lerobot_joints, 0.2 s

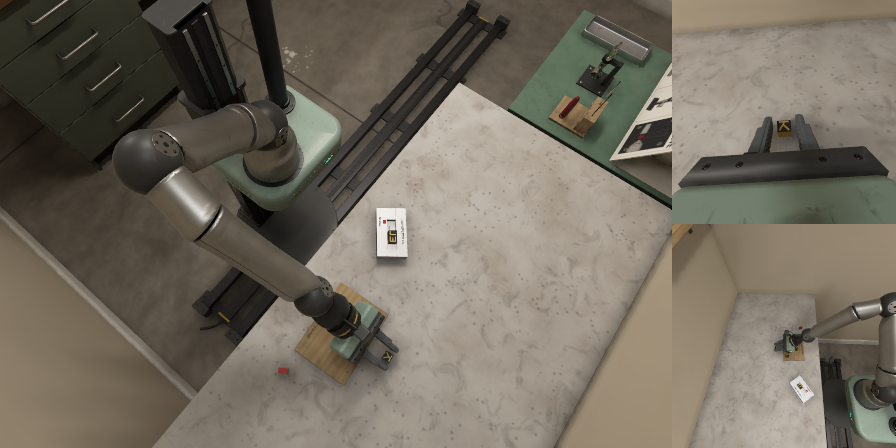R joints 83 42 63 120 4 -6 129, 576 -228 892, 80 6 -59, 7 -100 0, 32. Torso joints 416. Camera 518 -323 1790, -22 27 -94, 78 62 0
{"j1.pos": 83.5, "j2.pos": 42.3, "j3.pos": 62.8, "j4.pos": 120.2, "j5.pos": 4.0, "j6.pos": -5.8, "j7.pos": 128.5, "grip.pos": 29, "t1.pos": 415.7}

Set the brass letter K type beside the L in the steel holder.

{"j1.pos": 83.4, "j2.pos": 42.4, "j3.pos": 62.7, "j4.pos": 120.2, "j5.pos": 4.0, "j6.pos": -5.8, "j7.pos": 128.5, "grip.pos": 0, "t1.pos": 415.7}
